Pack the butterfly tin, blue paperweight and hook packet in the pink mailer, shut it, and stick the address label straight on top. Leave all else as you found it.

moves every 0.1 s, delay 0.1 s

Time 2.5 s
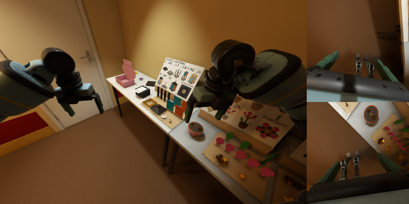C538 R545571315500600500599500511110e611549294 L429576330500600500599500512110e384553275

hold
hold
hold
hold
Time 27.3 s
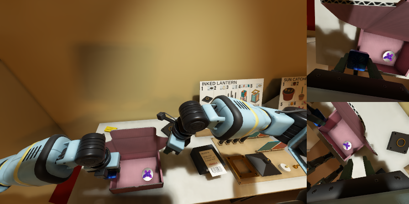C538 R515604310473596506525501597031e606557296 L459626293499600508600500509053e386579267

R507488527501471501500 L535515505
R506489526501474501500 L521527503e518512505
R502493516501484501500 L508533501e507512497
R500497506501494501500 L502535500e502513493
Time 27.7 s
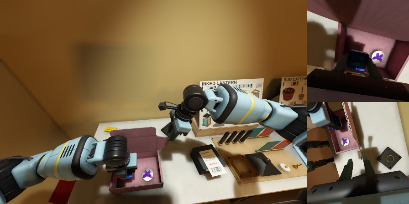C538 R518600320471596497491500600031e606555297 L470636295499600508599500510053e396585272

R500501500 L500537499
L500534500
L500525499
L500515499
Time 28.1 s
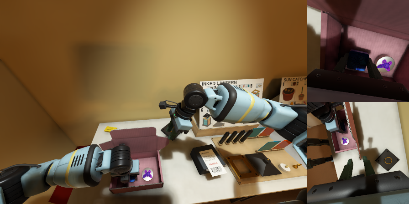C538 R518600320470595497490500599031e606555296 L470650295499600508599500510053e396591268

L500507500
L500502500500500500514
hold
hold
